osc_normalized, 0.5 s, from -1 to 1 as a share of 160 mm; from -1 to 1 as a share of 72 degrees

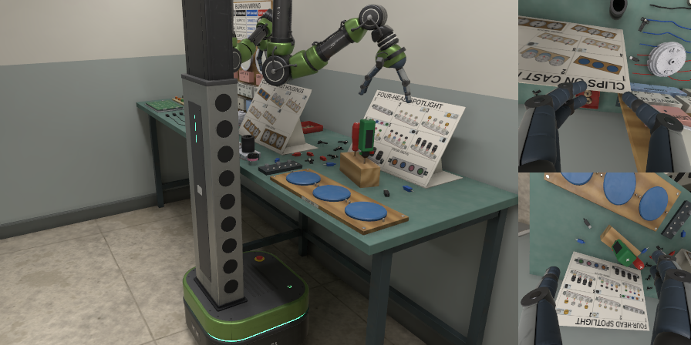R 279 -478 1129, 4 14 -99, -46 88 10, 126, tips 0 -75 146, 12 74 147, -12 74 147. L 339 390 1119, 1 -1 -100, -3 100 -1, 50, tips 0 34 146, 12 -33 147, -12 -33 146. Base. Camera -744 -1515 1380, 45 83 -34, 87 -48 -2

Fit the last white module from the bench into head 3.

[0.000, 0.000, 0.000, 0.000, 0.000, 0.000, -1.00, 0.000, 0.000, 0.000, 0.000, 0.000, 0.000, 0.000, 0.000, 0.000, -0.370, 0.546, -0.341, -0.001, 0.000, 0.219, 0.21, 0.000, 0.000, 0.000, 0.000, 0.000, 0.000, 0.000, 0.000, 0.000, 0.000, 0.000, 0.000]
